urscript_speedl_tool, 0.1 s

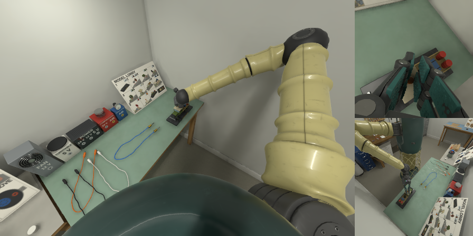R 6 590 671, -11 75 65, 98 0 18, 11. Base. Camera 1488, 0 75 66, 100 0 0

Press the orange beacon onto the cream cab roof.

speedl(in_tool([-0.004, 0.002, 0.006, 0.00, 0.00, 0.00]), a=5)
rq_move(239)
set_base([0.000, 0.000, 0.00])
